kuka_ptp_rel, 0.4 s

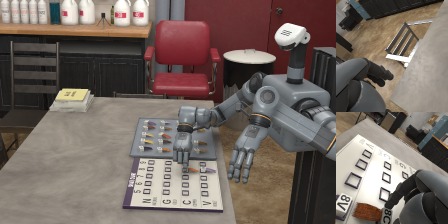R joints 26 39 -37 126 53 -67 2, 486 -5 795, 4 16 -99, 48 86 16, 13, tips 17 25 124, 25 66 125, 6 44 74, -13 40 66. L joints -11 82 35 134 64 -105 72, 433 442 1004, 0 0 -100, -71 -70 0, 96, tips 17 13 122, 29 -106 123, 6 -107 125, -18 -107 121. Torso joints 507. Base. Camera 944 1600 1633, -22 -91 -34, -97 22 2

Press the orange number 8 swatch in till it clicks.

R: PTP_REL {A1 -0.09, A2 0.09, A3 0.07, A4 0.18, A5 0.00, A6 -0.03, A7 0.03}
R: GRIP(0.0)
R: SET_thumb({thumb_x 0.6, thumb_y 11.6, thumb_z -3.6})
R: SET_index({index_x -0.8, index_y -11.5, index_z -3.5})
R: SET_middle({middle_x 0.0, middle_y 0.0, middle_z -3.8})
R: SET_ring({ring_x 0.0, ring_y 0.0, ring_z -3.8})
L: PTP_REL {A1 -0.02, A2 -0.06, A3 0.11, A4 0.07, A5 0.01, A6 -0.09, A7 -0.02}
